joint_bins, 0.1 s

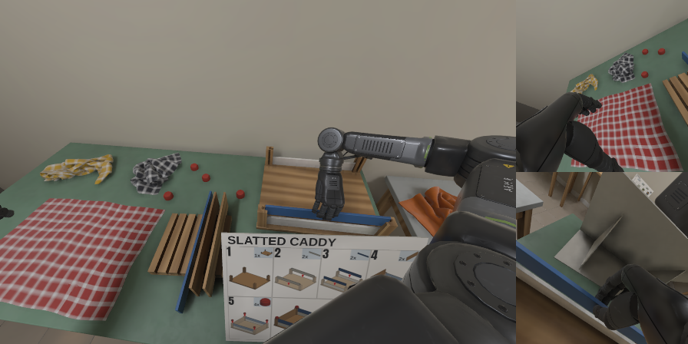R joints 77 76 -93 104 115 -96 -123, 272 -372 122, -1 0 -100, -87 49 1, 3, tips 14 37 124, 20 55 125, 4 56 125, -13 55 122, -28 54 109. L joints 76 82 -56 123 81 -76 31, 400 338 314, 1 0 -100, -98 17 0, 96, tips 15 12 123, 21 -106 124, 4 -106 125, -13 -107 122, -28 -104 102. Torso joints 394. Base. Head -25 45. Camera 64 -35 629, 64 -30 -71, -42 -91 0

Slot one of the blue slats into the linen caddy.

127 128 128 128 127 129 127 0 128 128 128 128 128 128 128 128 128 128 128 128 128 128 128 128 128 128 128 128 128 128 255 128 128 128 128 128 128 128 128 128 128 128 128 128 128 128 128 128 128 128 128 128
